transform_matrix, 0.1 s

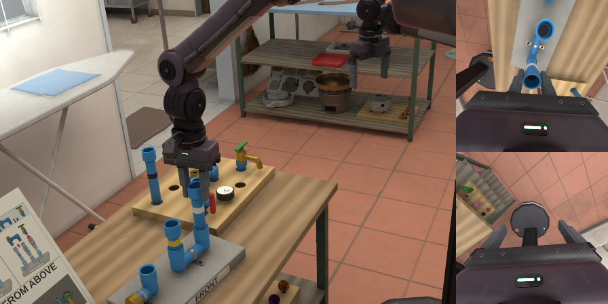R 371 -58 1015, 0 0 -100, 0 -100 0, 110. L 168 628 985, 0 0 -100, 83 56 1, 34. Base. Camera -760 1041 1588, 79 -42 -45, -51 -86 -8
right matrix: 1.000 0.000 -0.002 0.371 0.000 -1.000 -0.001 -0.058 -0.002 0.001 -1.000 1.015; gripper: 0.110
left matrix: -0.561 0.828 0.005 0.168 0.828 0.561 0.003 0.628 0.000 0.006 -1.000 0.985; gripper: 0.034
base: 0.000 0.000 0.000

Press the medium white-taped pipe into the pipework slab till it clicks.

right matrix: 1.000 0.000 -0.002 0.371 0.000 -1.000 -0.001 -0.057 -0.002 0.001 -1.000 1.015
left matrix: -0.561 0.828 0.004 0.168 0.828 0.561 0.005 0.629 0.002 0.006 -1.000 0.974; gripper: 0.000
